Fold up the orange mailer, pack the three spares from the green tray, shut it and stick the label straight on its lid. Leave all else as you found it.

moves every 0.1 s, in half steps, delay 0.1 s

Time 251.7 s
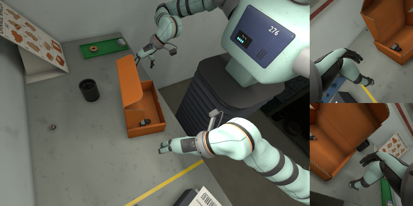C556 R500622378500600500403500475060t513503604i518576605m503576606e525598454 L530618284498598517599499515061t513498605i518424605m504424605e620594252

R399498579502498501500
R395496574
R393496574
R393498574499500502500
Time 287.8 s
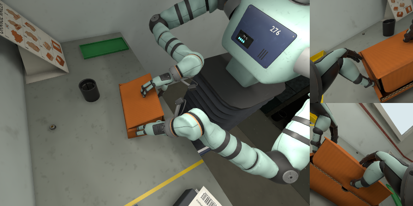C556 R512627339467592481410463477054t513507604i518573606m503575605e516596421 L510633306489590541595498530069t514501605i518420605m504419605e604609269

R511512514510484489500t500502501m500496500 L500516504t499501500
R503504508505494494500t500498500
R501498503t499497500m500495500 Lt498501500
Ri500498500
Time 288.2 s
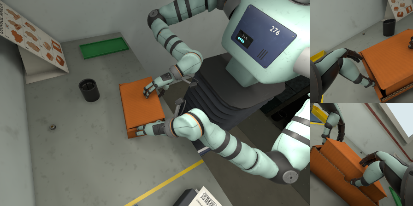C556 R515629341472594482411468468052t513509605i518573606m504574605e514593424 L510633306489590541595498531069t514502605i518420605m504419605e605609268

Rm500495500 Li499499500
R503506504506494492500t500499500i500499500m500495499
R510512507513488482500m500495499 Lt497502499i498498500
R509514509514486480500
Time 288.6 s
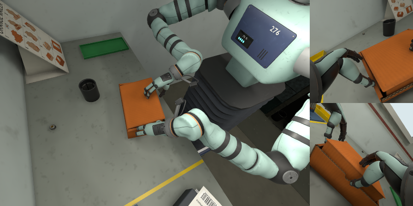C556 R515629341475595484411471465052t513507605i518572606m504573605e513592424 L510633306489590541595498531069t514502605i518420605m504419605e605609268

R507516508511488485500
R504518506511488492500
R500516504509490495500
R501512503504494497500 Lt499501500
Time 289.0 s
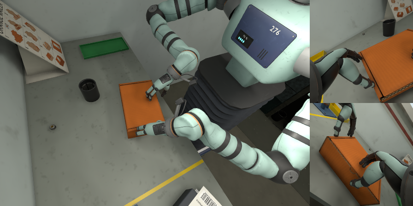C556 R518633343486599491412484455051t513507605i517572606m504570605e512589425 L510633307488590541595498531070t512503604i518419605m504419605e605609269

Rm499499501
R499502502501498498500m500500501
Rm500500501 Li498498500
Lt499501500
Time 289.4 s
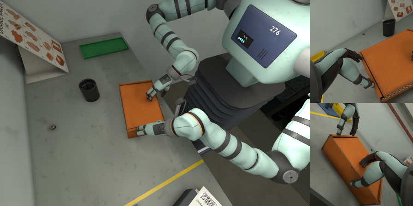C556 R518634343487599493414485451052t513507605i517572606m503570605e512589426 L510633307488590541595498531070t512502604i518419605m504419605e605609269

R497502501m500500501
Rt500501500m500498501 Lt500499500i499499500m500501500
R497484501t500506500i500494500m500493500e493488497 L498498504t500493500i500505500m500507500
R496458503t500512500i500489500m500488500e488476497 L499472502t501488500i500511500m500512500
R486442511498504499500t500511500i500489500m500495500e487468509 L504448491495504497500t501488500m500512500
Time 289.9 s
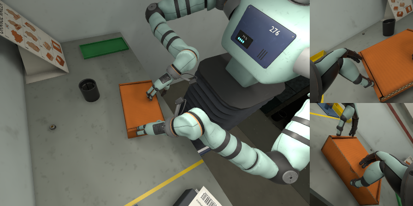C556 R518633344487599493414486451048t513508605i517570606m503568606e511588426 L510632307489591541595497531067t512500604i518419606m504421605e604609268

R477438525496506498500t500504500i500495500m500495500 L516438475483508503500t500489500i500510500m500512500
R467442538495508497500t500503500i500497500 L528440458472510507500t500490500i500511500m500505500
R453448549494510499500t500503499i500497499 L536444442467512509500t500497500i500504500m500505500
R444452553492510498500t500500499i500498500 L538450434464514510500t500497500i500505500m500503500
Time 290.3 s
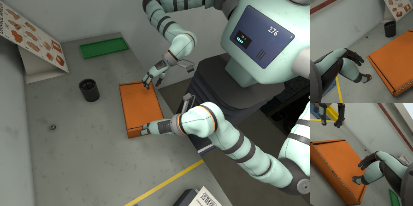C556 R511619350489599490411485456029t513518605i517560606m503560605e508580432 L514620299489595527597504525037t513485605i518436606m504436605e605602262

R440454554492510498500t500503500i500497500m500499500 L536452433463516509500i500504500m500501500
R458468538495508497500t501509499i500494499m500496499 L526466455473512505500t501480495i500516496m500506498
R483486517t500501501i500501500m501500500 L510486483t500498500i500501500m500501500
Rt500498500m500501500 L504496497498500499500
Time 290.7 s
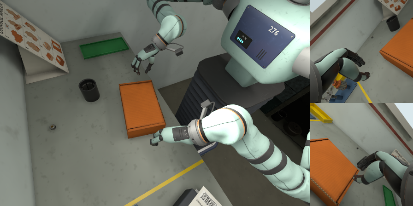C556 R500612359490598486409485462020t513523604i517555605m503557605e509571447 L520612287484599507598514514019t513475603i518446604m504440604e612594253

L502498501i500493501
hold
hold
R504496500
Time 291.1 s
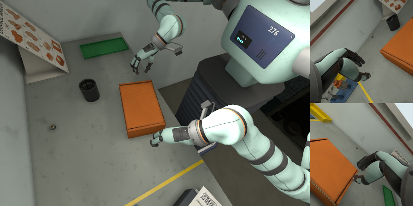C556 R500612359490598486409485462026t513520604i517559605m503559605e509570447 L520612286485599507598514514030t513482605i518439605m504439605e612594253

R506496501 L501498503
hold
hold
hold
B495501501
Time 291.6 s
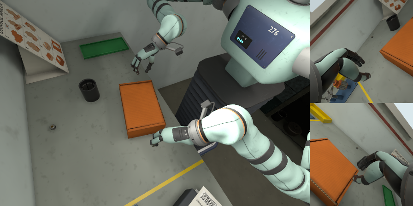C556 R501611359490598486409485462027t513520604i517559605m503559605e509570447 L520612286485599507598514514030t513482605i518439605m504439605e612594253

B482504503
B467508504
B458510505
B456510506
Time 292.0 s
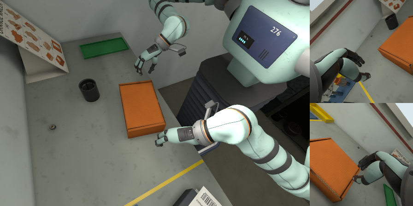C556 R506613359491599486409486462027t513520604i517559605m503559605e517570448 L526613287486599507598513514030t513482605i518439605m504439605e621594255

B463508506
B476505504
hold
hold
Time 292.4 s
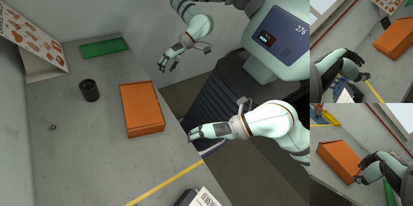C556 R527610362489598486410484460027t513520604i517559605m503559605e531570450 L548611290484598506598515516030t513482605i518439605m504439605e638594259

hold
R502496501
hold
hold
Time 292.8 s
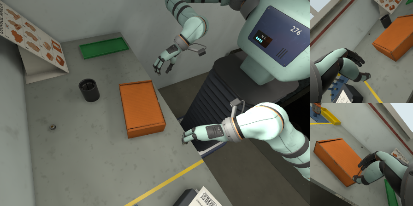C556 R523612361491599486409486460027t513520604i517559605m503559605e531570450 L544613289485599507598513516030t513482605i518439605m504439605e638594259

hold
hold
hold
hold
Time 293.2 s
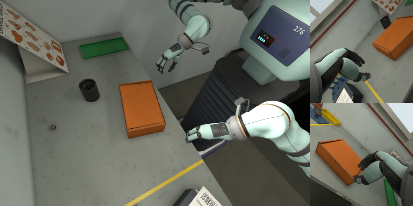C556 R525611362490598486410485460027t513520604i517559605m503559605e531570450 L546612290485599506598514516030t513482605i518439605m504439605e639594259

L521494479491480509500
L542492458483462518500
L547492451481456522500
L544494448481456522500
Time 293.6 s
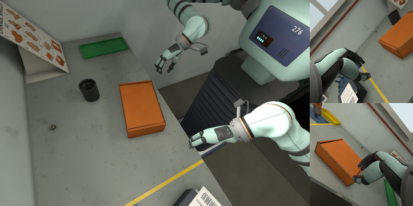C556 R524612362490598486409485460027t513520604i517559605m503559605e531570450 L548612286480598500595519525030t513482605i518439605m504439605e644596259

L540496448480456519500
L539496450480454519500
L539494450479454521500
L541494451479454521500
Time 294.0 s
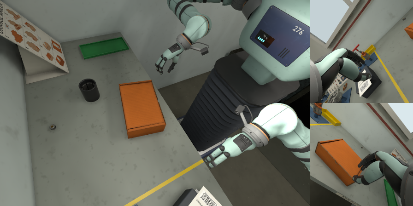C556 R524611362490598486409485460027t513520604i517559605m503559605e531570450 L558610273467591475574541553030t513482605i518439605m504439605e652603262

L543494450479454521500
L539496454480456519500e513528524
L524498472486472511500e504516515
L509498491494490504500
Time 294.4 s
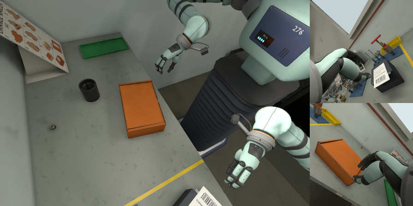C556 R524611362490598486409485460027t513520604i517559605m503559605e531570450 L566609261466581451546559566030t513482605i518439605m504439605e657610267

hold
hold
L506532507484500510500
L510568511468500521500e531506505
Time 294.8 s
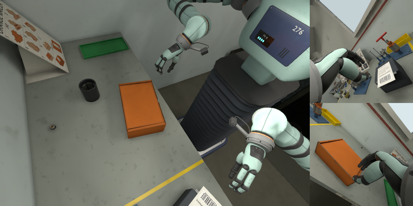C556 R524611362490598486409485460027t513520604i517559605m503559605e531570450 L567609259467579448542561567030t513482605i518439605m504439605e657611268

L510578511466500522500e523510508
L504574506468500521500e508514515
L499566497473502516500e499514517
L494554489479502512500e490510513
